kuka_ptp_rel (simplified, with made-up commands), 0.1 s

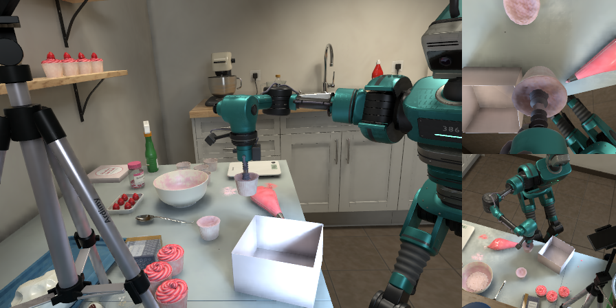R joints 133 72 -99 89 -86 94 65, 441 -359 170, 0 0 -100, -75 -66 0, 0. Torso joints 359. Camera 958 201 477, -61 -73 -30, -75 66 -7

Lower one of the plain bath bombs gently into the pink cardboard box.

PTP_REL {A1 -0.72, A2 -3.39, A3 0.52, A4 -0.49, A5 0.35, A6 -0.38, A7 2.89}
